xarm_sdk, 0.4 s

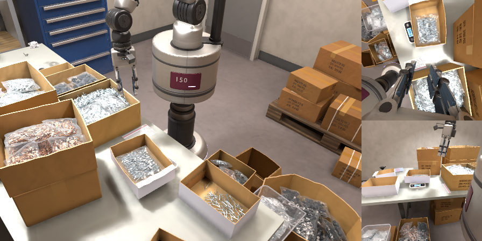R 405 -231 1019, 16 9 -98, 25 -97 -5, 39. Camera 1356 -57 1623, -79 3 -62, 0 100 5
arm.set_servo_cartesian([405.0, -231.0, 1018.5, -177.3, -10.0, 13.9])
arm.set_gripper_position(275)

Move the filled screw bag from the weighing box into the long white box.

arm.set_servo_cartesian([472.1, -125.6, 996.9, -176.2, -17.3, 22.9])
arm.set_gripper_position(253)
